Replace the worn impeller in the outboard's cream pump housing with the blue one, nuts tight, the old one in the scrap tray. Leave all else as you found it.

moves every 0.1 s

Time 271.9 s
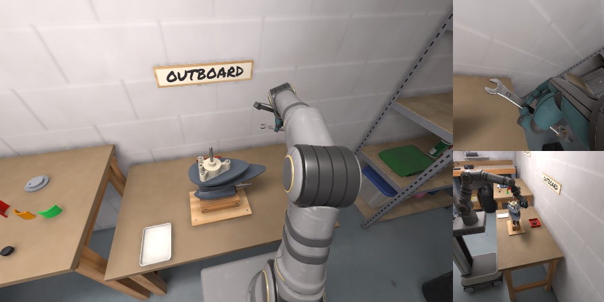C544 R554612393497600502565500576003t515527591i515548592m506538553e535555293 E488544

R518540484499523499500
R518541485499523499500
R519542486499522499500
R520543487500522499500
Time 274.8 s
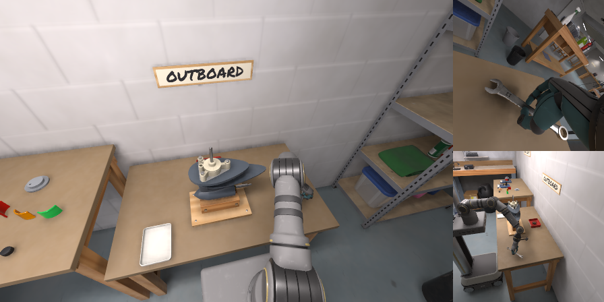C544 R595700373500600500585500448003t515527591i515548592m506538553e544602331 E488544

R500517500
R500514500
R500511500
R501508500
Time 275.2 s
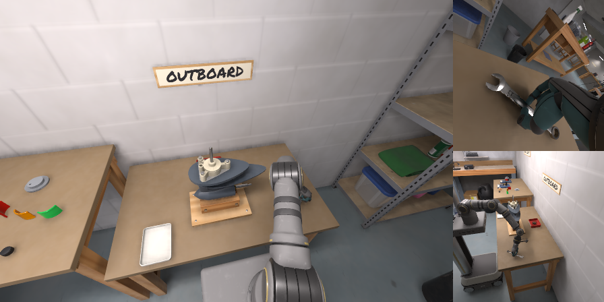C544 R595705373500600500585500448003t515527591i515548592m506538553e544607332 E488544

R500505500
Rt500504498i501494496
hold
R500502500
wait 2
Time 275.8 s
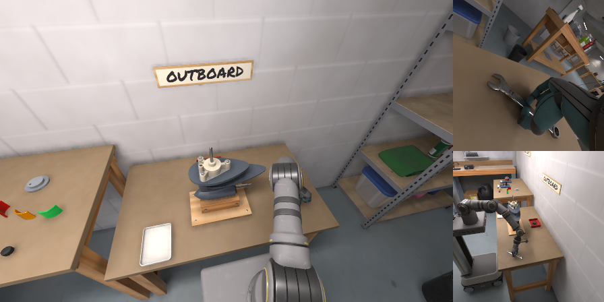C544 R595706373500600500585500448003t515528590i515549592m506538553e545607332 E488544

R500500500
hold
hold
hold
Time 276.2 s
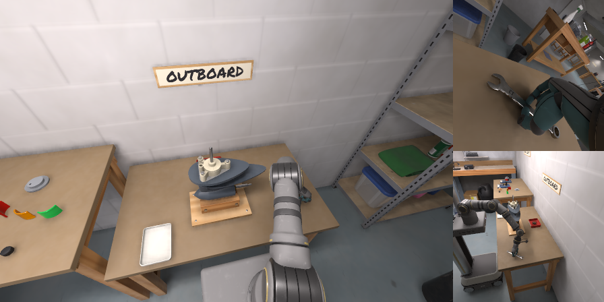C544 R595706373500600500585500448003t515528590i515549592m506538553e545607332 E488544

hold
R500500500
hold
hold
Rt500502500i501495497
